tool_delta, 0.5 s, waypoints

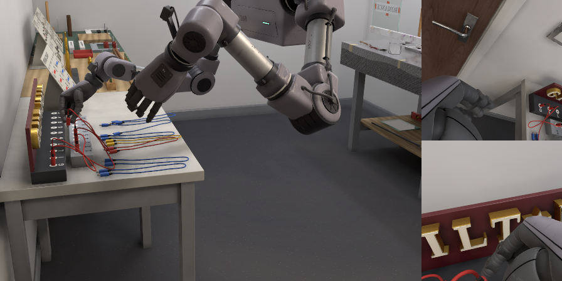R -452 510 1626, -6 79 -61, -97 11 23, 0, tips 12 35 124, 21 57 126, 5 44 67, -12 42 60, -27 39 54. L -126 280 1134, -9 46 88, 75 -55 36, 96, tips 15 12 123, 26 -105 124, 5 -106 125, -16 -106 122, -40 -102 103. Base. Camera 648, 0 34 94, 100 0 0

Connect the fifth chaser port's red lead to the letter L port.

R498545555495511527500t502509498i499491497m500501498r500500499l500501499 L499500500m500500500 B500500500
